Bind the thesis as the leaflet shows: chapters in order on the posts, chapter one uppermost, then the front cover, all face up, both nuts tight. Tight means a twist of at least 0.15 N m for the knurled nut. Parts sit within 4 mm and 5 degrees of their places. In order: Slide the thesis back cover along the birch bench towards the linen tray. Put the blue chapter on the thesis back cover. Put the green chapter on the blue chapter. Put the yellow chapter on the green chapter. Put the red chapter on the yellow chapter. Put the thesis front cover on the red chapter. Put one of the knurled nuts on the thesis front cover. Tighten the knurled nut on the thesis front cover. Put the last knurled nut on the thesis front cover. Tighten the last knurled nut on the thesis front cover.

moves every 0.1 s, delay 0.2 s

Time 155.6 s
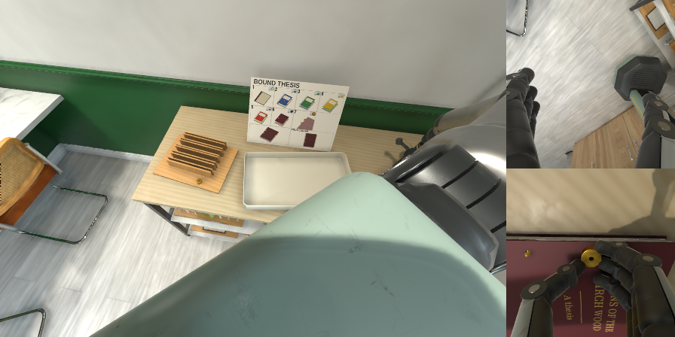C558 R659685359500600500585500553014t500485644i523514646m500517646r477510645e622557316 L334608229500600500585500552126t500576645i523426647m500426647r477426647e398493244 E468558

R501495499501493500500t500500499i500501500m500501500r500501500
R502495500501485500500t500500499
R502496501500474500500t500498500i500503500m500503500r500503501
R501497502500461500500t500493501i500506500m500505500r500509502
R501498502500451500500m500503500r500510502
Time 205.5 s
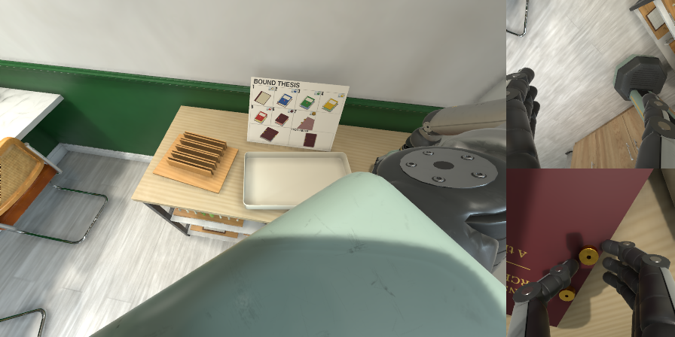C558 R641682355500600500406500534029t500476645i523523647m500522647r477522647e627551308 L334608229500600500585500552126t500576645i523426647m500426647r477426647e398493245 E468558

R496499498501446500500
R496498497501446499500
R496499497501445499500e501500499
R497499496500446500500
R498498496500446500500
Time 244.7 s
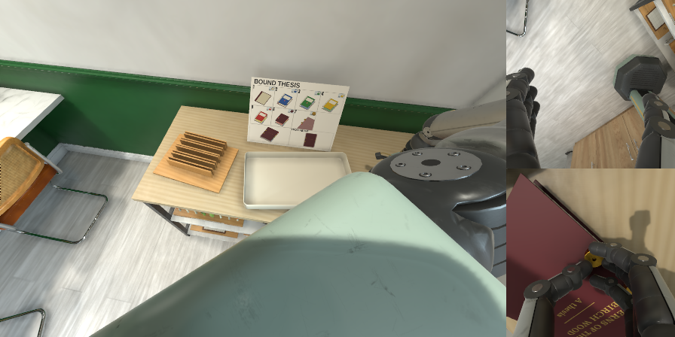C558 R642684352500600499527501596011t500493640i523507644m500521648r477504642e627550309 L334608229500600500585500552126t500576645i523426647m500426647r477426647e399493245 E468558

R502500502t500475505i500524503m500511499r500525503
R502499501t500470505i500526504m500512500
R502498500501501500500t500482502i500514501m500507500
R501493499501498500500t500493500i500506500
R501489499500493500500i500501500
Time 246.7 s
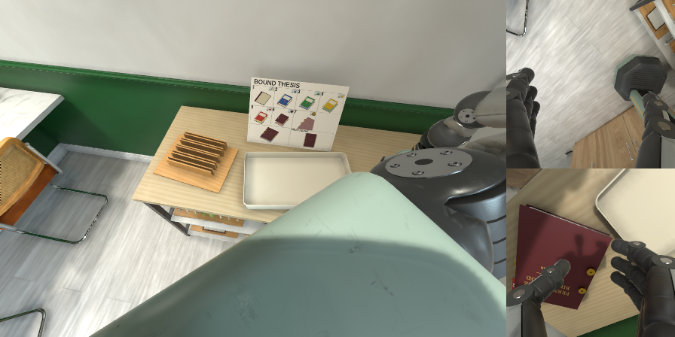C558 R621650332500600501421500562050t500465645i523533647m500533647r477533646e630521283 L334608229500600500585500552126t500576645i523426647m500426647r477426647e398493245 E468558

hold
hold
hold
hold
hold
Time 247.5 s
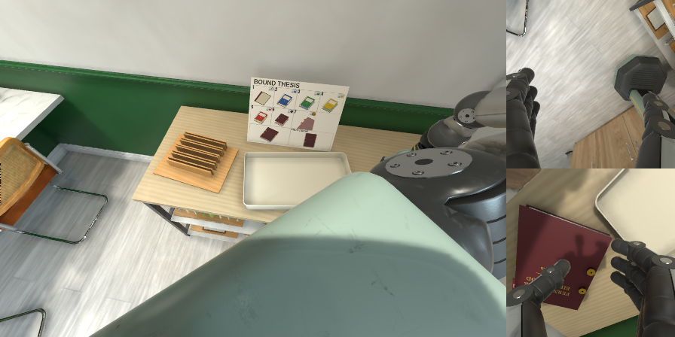C558 R621651332500600501422500562050t500465645i523533647m500533647r477533646e630521283 L334608229500600500585500552126t500576645i523426647m500426647r477426647e398493245 E468558

done
